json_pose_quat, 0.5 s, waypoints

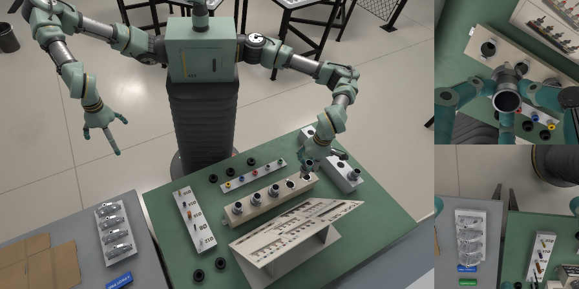R 398 -335 318, 0 0 -100, 0 100 0, 142, tips 0 -82 147, 71 41 147, -71 41 147. L 473 405 220, 0 0 -100, 100 -6 0, 25, tips 0 21 146, 18 -10 146, -17 -9 145. Base. Camera 980 32 1044, -59 2 -80, 3 100 1
{"right": {"position": [0.398, -0.335, 0.318], "rotation": [0.001, 0.000, -1.000, 0.000], "gripper": 0.142, "thumb": [0.000, -0.082, 0.147], "index": [0.071, 0.041, 0.147], "middle": [-0.071, 0.041, 0.147]}, "left": {"position": [0.473, 0.405, 0.220], "rotation": [0.002, -0.730, -0.684, -0.001], "gripper": 0.025, "thumb": [0.000, 0.021, 0.146], "index": [0.018, -0.010, 0.146], "middle": [-0.017, -0.009, 0.145]}, "base": [0.000, 0.000, 0.000]}

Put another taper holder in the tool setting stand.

{"right": {"position": [0.397, -0.336, 0.318], "rotation": [0.001, 0.000, -1.000, -0.001]}, "left": {"position": [0.487, 0.365, 0.212], "rotation": [-0.001, -0.817, -0.577, -0.001], "gripper": 0.011, "thumb": [0.000, 0.002, 0.136], "index": [-0.007, 0.005, 0.130], "middle": [0.007, 0.004, 0.130]}}
